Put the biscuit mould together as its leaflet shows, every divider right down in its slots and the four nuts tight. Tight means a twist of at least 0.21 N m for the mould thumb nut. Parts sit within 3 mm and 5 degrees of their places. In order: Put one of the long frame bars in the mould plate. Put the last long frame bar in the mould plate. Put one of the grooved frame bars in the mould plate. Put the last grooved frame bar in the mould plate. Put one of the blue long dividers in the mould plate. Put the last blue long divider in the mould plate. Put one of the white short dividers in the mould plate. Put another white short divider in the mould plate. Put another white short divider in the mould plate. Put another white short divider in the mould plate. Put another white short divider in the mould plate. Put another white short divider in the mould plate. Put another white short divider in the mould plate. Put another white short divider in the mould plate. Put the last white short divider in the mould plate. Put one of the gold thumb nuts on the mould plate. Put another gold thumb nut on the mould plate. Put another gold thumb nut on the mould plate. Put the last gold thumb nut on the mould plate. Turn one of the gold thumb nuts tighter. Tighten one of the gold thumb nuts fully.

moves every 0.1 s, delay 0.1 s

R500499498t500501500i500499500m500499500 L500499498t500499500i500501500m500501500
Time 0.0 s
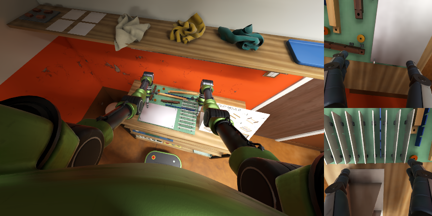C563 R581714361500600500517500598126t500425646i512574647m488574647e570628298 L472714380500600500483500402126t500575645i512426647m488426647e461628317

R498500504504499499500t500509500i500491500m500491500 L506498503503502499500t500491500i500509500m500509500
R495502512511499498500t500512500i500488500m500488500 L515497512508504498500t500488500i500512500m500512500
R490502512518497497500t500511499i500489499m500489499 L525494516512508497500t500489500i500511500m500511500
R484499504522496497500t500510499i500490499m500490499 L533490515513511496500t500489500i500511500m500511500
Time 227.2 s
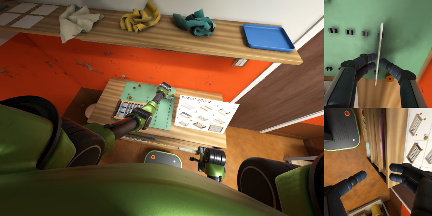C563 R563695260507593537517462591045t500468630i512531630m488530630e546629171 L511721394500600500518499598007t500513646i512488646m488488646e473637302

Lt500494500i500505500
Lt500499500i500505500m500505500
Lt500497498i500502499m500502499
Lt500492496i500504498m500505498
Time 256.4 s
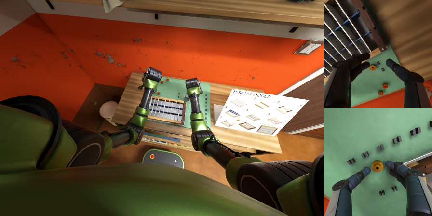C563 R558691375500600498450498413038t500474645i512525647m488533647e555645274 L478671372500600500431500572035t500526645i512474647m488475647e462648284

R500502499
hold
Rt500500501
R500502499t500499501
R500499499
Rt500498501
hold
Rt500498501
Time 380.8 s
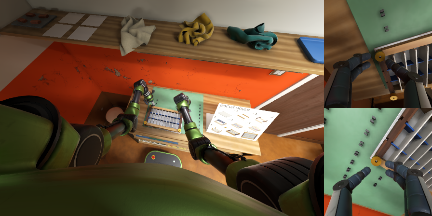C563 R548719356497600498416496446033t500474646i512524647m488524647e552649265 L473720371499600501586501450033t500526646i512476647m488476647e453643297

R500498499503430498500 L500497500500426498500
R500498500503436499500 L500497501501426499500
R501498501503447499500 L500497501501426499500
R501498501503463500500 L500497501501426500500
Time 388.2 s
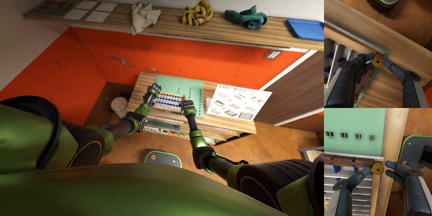C563 R548725356500600500498500400033t500475646i512524647m488524647e556652254 L473725373503600499400503493017t500519645i512484647m488487646e464643296

L499497498502582502500
L499497498503582502500
L498497499503580501500
L498497499503575501500
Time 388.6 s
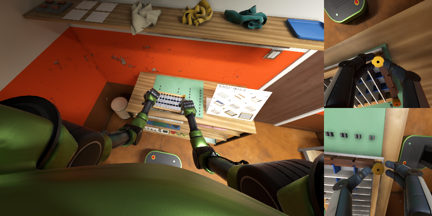C563 R548725356500600500498500400033t500475646i512524647m488524647e556652254 L473726373502600498430503571017t500520645i512484647m488487646e459649281

L498497500503568500500
L498497501504551500500
hold
hold
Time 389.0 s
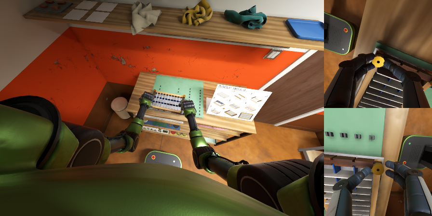C563 R547725357500600500498500400033t500475646i512524647m488524647e556652254 L473726373500600497496503600017t500520645i512485647m488488646e454652274

hold
L498496501502502500500
hold
hold
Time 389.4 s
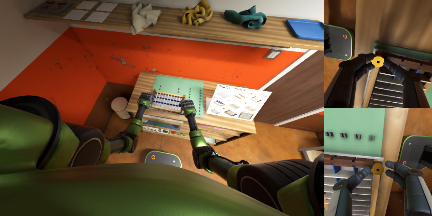C563 R547725357500600500498500400033t500475646i512524647m488524647e556652255 L473726373500600499508501600017t500520645i512485647m488488646e454652273

hold
R500499499501503500500t500503500i500497500m500497500 L498496501501497500500t500488496i500511495m500510496
R500499499501508500500t500506500i500495500m500494500 L498496500501491500500t500495499i500505499m500504499
R501500498500524500500i500495500 L498494500500476500500t500501500i500499500m500499500
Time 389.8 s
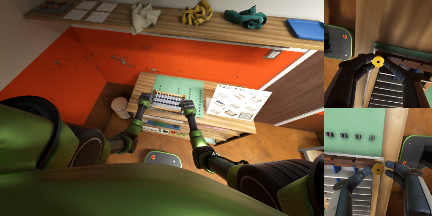C563 R548725357500600500497500400030t500476646i512523647m488523647e556652254 L473726373500600499507501600017t500520645i512485646m488487646e454652273

R500500498500540500500t500506500i500495500m500494500 L498493500499460500500t500502500i500498500m500498500
R500500498499555500500t500501500i500495500m500494500 L498493500498444500500t500502500i500497500m500497500
R501500499500567499500i500495500m500494500 L499494500498433499500t500503499i500495500m500497499
R502500499500575499500i500495500m500494500 L498495501498425499500t500504499i500493500m500492499
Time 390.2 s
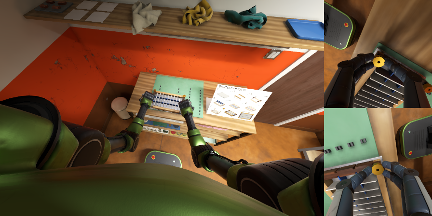C563 R548725357499600499458499409021t500478646i512517647m488516647e555652256 L473724373502600497467504594024t500524646i512482647m488484647e456652275

R502499499501579499500i500494500m500499500 L499496501498421499500t500504500i500495500m500492500
R502499499501581498500t500506498i500498499m500497498 L498497501498419498500t500501501m500495500
R501498500501582498500t500511496i500496498m500490496 L499497500498418498500t500498501
R501498500500582499500t500516494i500493496m500484493 L499498498499418498500
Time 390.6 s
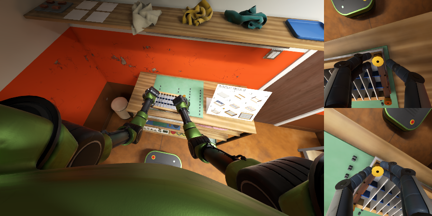C563 R548725356498600500409498459020t500478646i512513647m488517648e551648267 L473724373506600497414507550033t500527645i512477647m488477646e460648285

R501497500499582499500t500515494i500491496m500482493 L500498498499418499500t500498500
R501497499499581499500m500482493 L500498497499419499500
R502497499499582500500t500514495 L501498497499419500500
R502497498499582500500 L501498497499419500500
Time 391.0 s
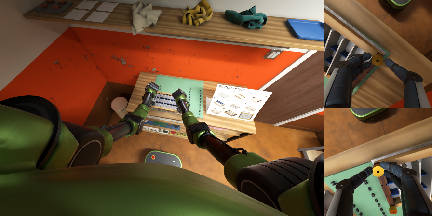C563 R548725356499600501414499552017t500481645i512513646m488517647e549640283 L473723373509599505410510457031t500525646i512477647m488477646e462643296

R502497498499582500500 L502498497499419500500
R502497498499582501500 L501498497499419499500
R502497497499582501500 L502498497499418499500
R502497497499582502500 L502498497499418499500
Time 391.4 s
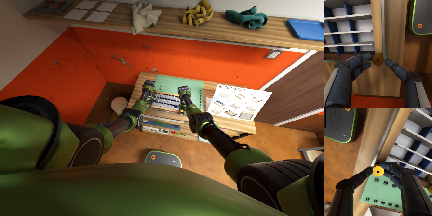C563 R548725356501600502483498599017t500481645i512513646m488517647e552632293 L473723372502599510474510404031t500525646i512477647m488477646e461639302

R502497497499582502500 L502498497499418499500
R501497497499582502500 L502498497499418499500
R501497497500583502500 L502498497499418498500
R501497496500583502500 L502498498500418498500
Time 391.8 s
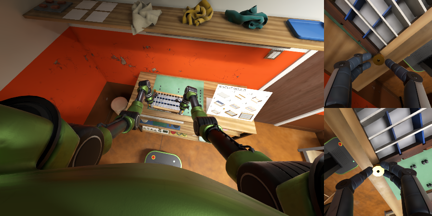C563 R548725356502600501563498578017t500481645i512513646m488517647e558635289 L473723372494599508556510418031t500525646i512477647m488477646e457641300

R501497496501583502500t500513495m500481492 L502498499500419498500
R500497496501583503500 L502498499500419499500
R500497497501583502500 L502498500501418499500
R500497497502583502500 L501499500501418499500
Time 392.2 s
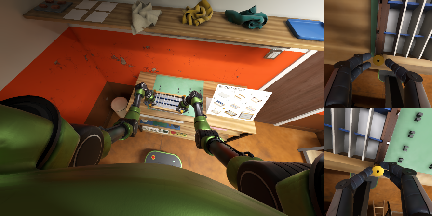C563 R548725356502600499600498502017t500480645i512513646m488516647e560644275 L473723372490600500599510489031t500525646i512477647m488477646e453646291

R500497498502582502500 L500500500502418499500
R499497498503580502500 L500501500502421499500
R499497499503574501500t500515495i500494498m500483493 L500503500502426500500
R498497500503568501500 L500504501502433500500
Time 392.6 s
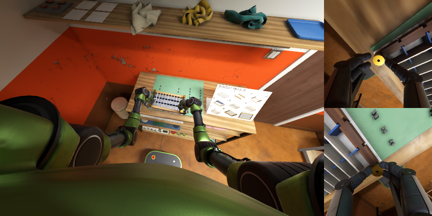C563 R548725356501600498567497426017t500479645i512511645m488515647e559650261 L473724373493599492573510567031t500525646i512477647m488477646e453650281

R498497501503550501500 L500503502503450500500
R498497501504531501500
hold
hold
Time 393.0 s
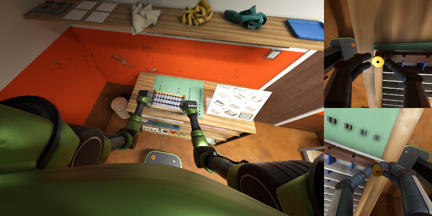C563 R548726356500600499522499402017t500480645i512512646m488515647e557652255 L473725374497600492531509595031t500525646i512477647m488477646e454651278

R498497502
hold
R498497502501500500500
hold
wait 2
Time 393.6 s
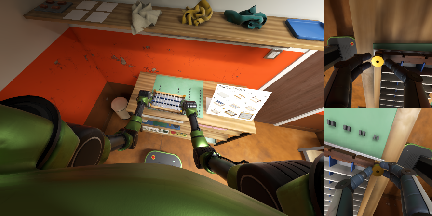C563 R548726356500600499519499402017t500480645i512512646m488516647e557652255 L473725374497600492529508595031t500525646i512477647m488477646e454651278

hold
L499499499
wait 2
R498496500501497500500t500509498i500496499m500489496 L499500499500502500500t500494500i500505500m500504500
R498496500501491500500t500501500i500499500m500498500 L499500499500508500500
R498494499500475500500t500499500i500501500m500501500 L499500499500524500500t500494500i500506500m500504500
R497493499499458500500t500498500i500502500m500502500 L500500498499541500500t500500499i500506500m500504501
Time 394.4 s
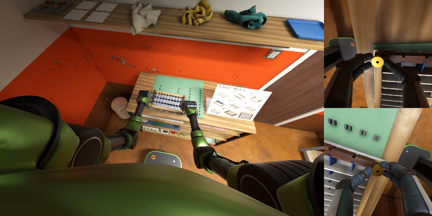C563 R548725356501600499523499403019t500479646i512513647m488517648e557652255 L473725374497600492533508594024t500521646i512481647m488480646e454651278

R497492499498442499500t500497499i500503499m500504499 L500500497499557500500t500500499i500506499m500504500
R497493500498431499500t500496499i500507499m500508499 L501500497500569500500i500506500m500505500
R498495501498424498500i500509500m500506500 L501499498500576499500t500499500i500500499m500506500
R498496501499421498500t500499500 L502499498500580499500t500499500i500498500m500505500
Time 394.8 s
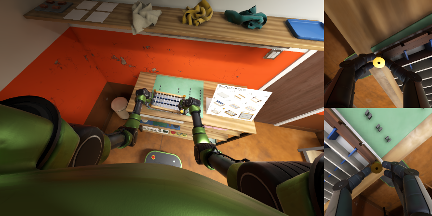C563 R548724355504600497573495432029t500474645i512519646m488522647e558651259 L473725373492599494579510561021t500523646i512486647m488484647e453650281

R499497500499419498500t500502500i500503500m500501500 L502499498500581498500i500502499m500501499
R499498499499419498500i500501500 L501498498500582498500t500492497i500507498m500504498
R499498498499418498500 L501498499500582498500t500486495i500511497m500507497
R499498498500418499500 L500498499500582499500t500484494i500515495m500509496
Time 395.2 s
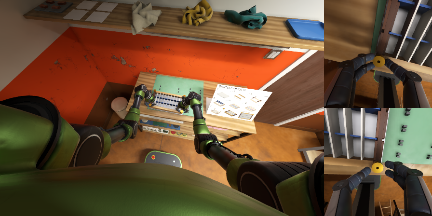C563 R548723356509600502599491510031t500475645i512523646m488524647e559647270 L473726373490600502598510481019t500522645i512484647m488487646e453647290

R500498497499418500500 L500497498499582500500t500486495i500516494
R501498497499419500500 L500497498499581500500
R501498497498419500500 L500497498499581500500m500508497
R502498498499419500500 L500497497499581501500
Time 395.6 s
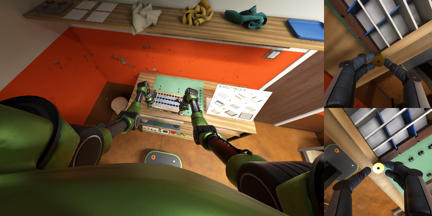C563 R548723355505599509557490582031t500476645i512523646m488524647e558642280 L473726373496599509549510413017t500520645i512484647m488488646e456641300

R502498497499419499500 L500497497499582501500
R502498497499419499500 L499497497499582502500
R502498498499419499500 L499497497499582502500
R502498498499418499500 L499498497500582502500
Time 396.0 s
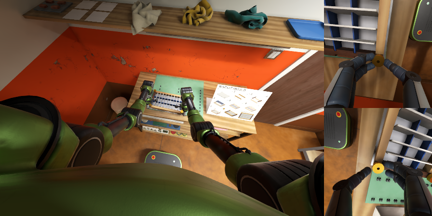C563 R548723355497599510476490596031t500476645i512523646m488524647e554639284 L472726373504599509467510406017t500520645i512484647m488487646e460638303

R502498499499418499500 L499498497500582502500
R502499498500418498500 L498498498500583502500t500488496i500518493
R501498499500418498500 L498498498501583502500
R501499499501418499500 L498498498501583502500
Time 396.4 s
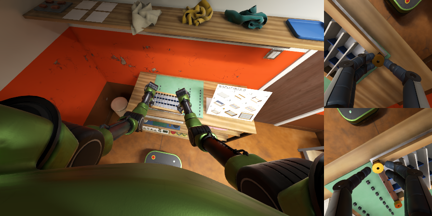C563 R548723355491600504411490544031t500476645i512523646m488524647e551642279 L473726373511599503408511464017t500520645i512484647m488487646e462641298

R500499499501418499500 L498498499502582502500
R500499499501419499500 L498498499502582502500
R500499500501419499500 L498498499502582502500
R499500500501419499500 L498498499503583502500
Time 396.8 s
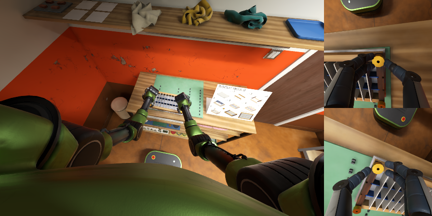C563 R548723355491599496408490461031t500476645i512523646m488524647e551647269 L473726373510599494412511546017t500520645i512484647m488487646e460647288

R499502500502420500500 L497498500503581501500
R499503500502423500500 L497498500503578501500
R499503501503432500500 L497497501503568500500
R500502502503453500500 L497497502504547500500
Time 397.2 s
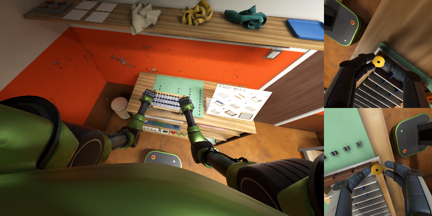C563 R547724356497599490468489406031t500475645i512523646m488524647e554650261 L473726373502599489477512597017t500521645i512485647m488488646e456650280

hold
L497497503503511500500
hold
hold
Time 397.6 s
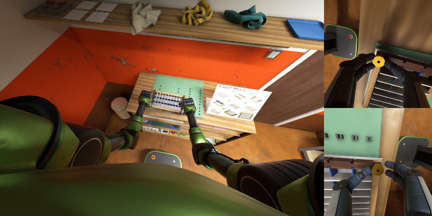C563 R548725357500600491498491400031t500475645i512523646m488524647e555651259 L473726373499600490507510599017t500521645i512485647m488488646e455651278

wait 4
R498499499
hold
Li500517492m500507497
R498499499
hold
hold
hold
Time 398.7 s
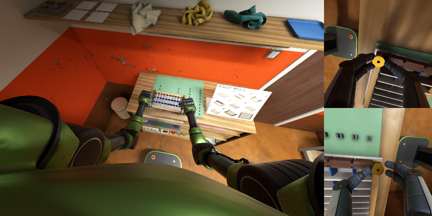C563 R547725357500600492498492400031t500475645i512523646m488524647e555651259 L473726373499600490508510599017t500521645i512485647m488488646e454651278

R499500500500503500500t500504500i500496500m500495500 L497497502501497500500t500492497i500512495m500505498
R499500500500509500500 L496496501501491500500t500498499i500503499m500501499
R500500499500526500500t500504500i500496500m500495500 L496495501501474500500t500501500i500499500m500499500
R500499498500544500500t500504500i500496500m500495500 L496493501501455500500t500502500i500498500m500498500
R501499498500561500500t500501500i500496500m500495500 L497493500501438500500t500503500i500496500m500497500
